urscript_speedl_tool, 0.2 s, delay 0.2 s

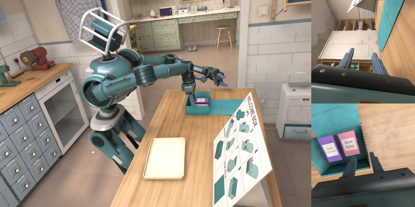R 119 642 1120, 10 99 -3, -24 0 -97, 37. L 344 641 1319, 27 -7 -96, 26 97 0, 50. Base. Camera 1607, -7 49 87, 99 15 0

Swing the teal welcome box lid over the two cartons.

speedl(in_tool([-0.012, 0.003, 0.069, 0.00, 0.01, 0.00]), a=5) # right
rq_move(199) # right
speedl(in_tool([0.000, 0.000, 0.000, 0.00, 0.00, 0.00]), a=5) # left
rq_move(139) # left
set_base([0.000, 0.000, 0.00])
